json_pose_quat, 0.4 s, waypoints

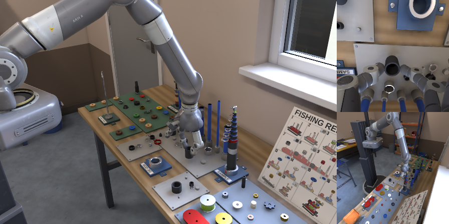R 565 -250 69, 2 4 -100, 33 94 4, 30, tips 0 -29 176, 30 114 166, 0 24 178, -30 114 166. Base. Camera -266 -850 763, 68 57 -46, 63 -78 -4
{"arm": {"position": [0.565, -0.250, 0.069], "rotation": [0.007, 0.165, 0.986, 0.021], "gripper": 0.030, "thumb": [0.000, -0.029, 0.176], "index": [0.030, 0.114, 0.166], "middle": [0.000, 0.024, 0.178], "ring": [-0.030, 0.114, 0.166]}, "base": [0.000, 0.000, 0.000]}

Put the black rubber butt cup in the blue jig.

{"arm": {"position": [0.489, -0.180, 0.090], "rotation": [0.006, 0.165, 0.986, 0.021], "gripper": 0.015, "thumb": [0.000, -0.028, 0.176], "index": [0.030, 0.115, 0.165], "middle": [0.000, 0.022, 0.177], "ring": [-0.030, 0.115, 0.165]}}
